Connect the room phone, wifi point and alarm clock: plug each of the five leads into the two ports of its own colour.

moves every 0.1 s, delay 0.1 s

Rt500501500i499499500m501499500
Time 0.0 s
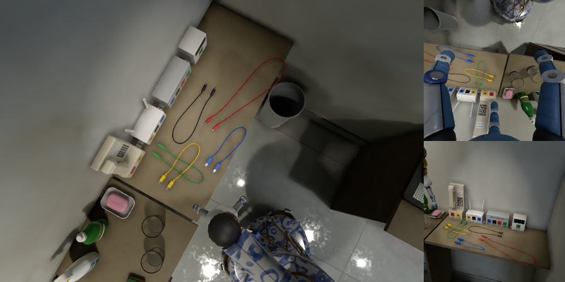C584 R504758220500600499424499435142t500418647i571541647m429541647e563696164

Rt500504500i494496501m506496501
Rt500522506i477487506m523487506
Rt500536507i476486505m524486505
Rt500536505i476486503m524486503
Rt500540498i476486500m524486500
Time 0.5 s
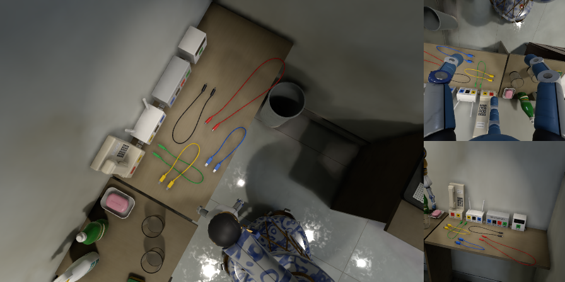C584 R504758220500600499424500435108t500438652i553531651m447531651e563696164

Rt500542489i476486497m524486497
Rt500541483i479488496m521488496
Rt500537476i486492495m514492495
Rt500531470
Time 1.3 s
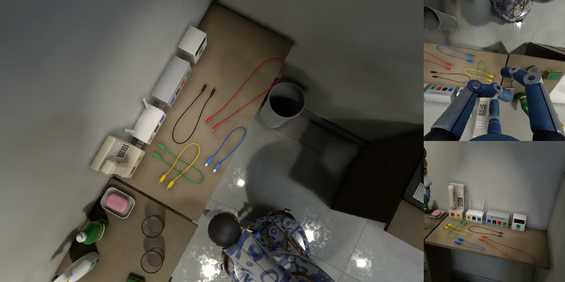C584 R504758220500600499424500435030t500526611i519511647m481511647e563696164

Rt500500494 B502498500
Rt500500496 B507493500
B514486500
B521479500
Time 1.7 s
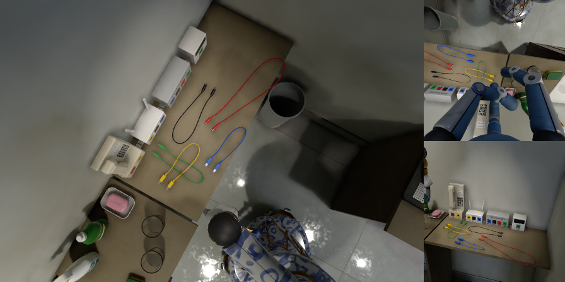C584 R504758221500600499424500435032t500528601i519511646m481511646e563696166

B527472500
Rt500500501 B532467500
B536463500
B540459500
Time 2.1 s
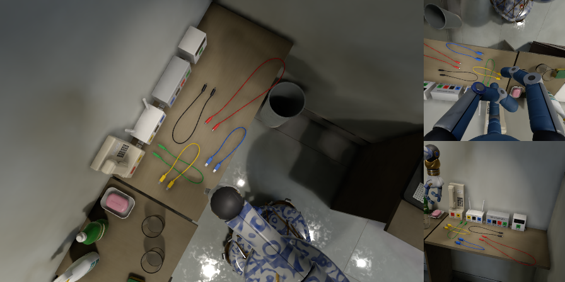C584 R505758237500600499424500435032t500528600i519511646m481511646e564696182

Rt500500502 B542457500
B543456500
B543456500
B543456500
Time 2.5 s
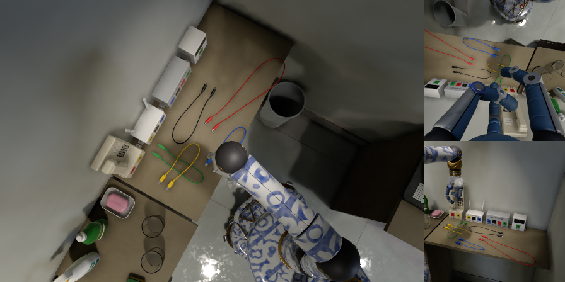C584 R508758263500600499424500435032t500528602i519511646m481511646e567696208

B541458500
B538462500
B533467500
B527472500
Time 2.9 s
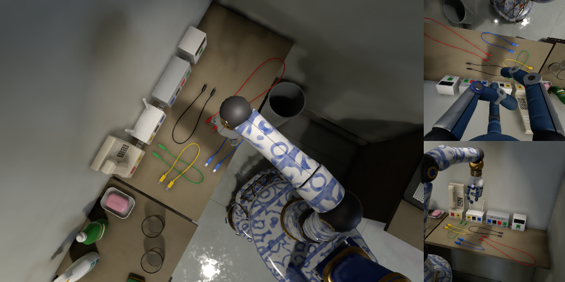C584 R510758289500600499424499435032t500528602i519511646m481511646e569696233

B522478500
B515484500
B508491500
hold
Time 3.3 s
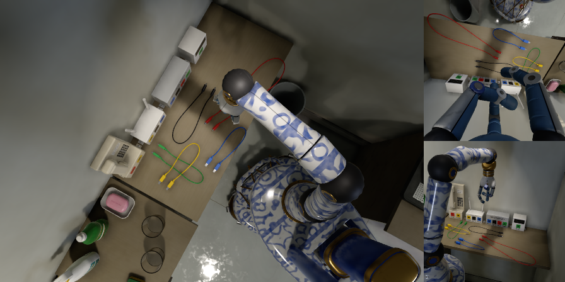C584 R512758303500600499424499435032t500528602i519511646m481511646e571696247

hold
hold
hold
hold
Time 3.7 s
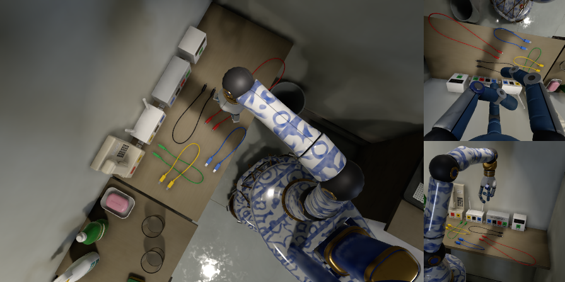C584 R512758304500600499424500435032t500528602i519511646m481511646e571696248

hold
hold
R499501501
R497504502502499499500
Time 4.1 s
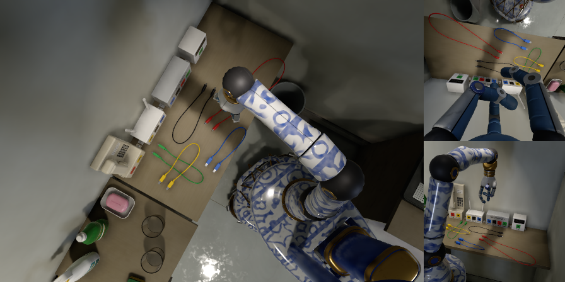C584 R512758304500600499424500435032t500528602i519511646m481511646e571696248

R495509504503498498500
R491514505505497497500
R487519508507495496500e489503503
R483523508509494495500e485503502
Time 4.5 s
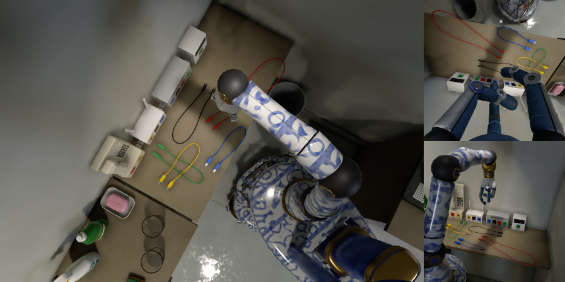C584 R510761305502600502425503434032t500528602i519511646m481511646e569697250

R479526507511492495500e483504503
R475529506513489495500e481505502
R469531504514486495500e477506500
R463531501515484495500e473506497
